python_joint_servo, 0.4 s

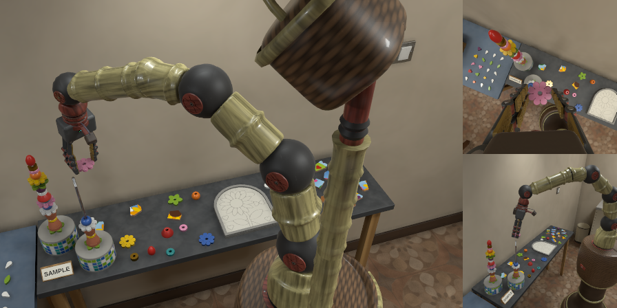R joints 11 15 31 65 -5 59 21, 717 -149 1158, 17 -10 -98, -50 -87 1, 53. Torso joints 265. Base. Camera -21 705 2047, 24 -73 -64, -95 -30 -1
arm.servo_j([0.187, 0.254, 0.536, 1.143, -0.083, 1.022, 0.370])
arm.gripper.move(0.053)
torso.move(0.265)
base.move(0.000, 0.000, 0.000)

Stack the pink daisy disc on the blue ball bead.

arm.servo_j([0.121, 0.284, 0.528, 1.119, -0.091, 1.026, 0.438])
arm.gripper.move(0.043)
